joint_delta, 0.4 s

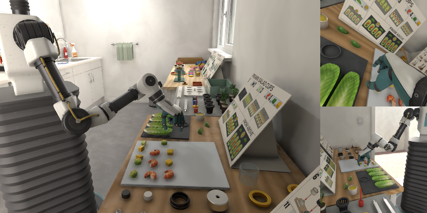R joints 9 23 105 -6 -88 53, 450 -423 60, 0 0 -100, 62 -79 0, 33, tips 15 14 124, 15 80 125, 6 44 75, -10 40 66, -22 39 60. Torso joints 347. Base. Camera -53 -1065 434, 53 78 -32, 82 -57 -2

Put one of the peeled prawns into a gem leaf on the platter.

R499501499501501501499t500500500i500500500m500500500r500501500l500500500 B532510381
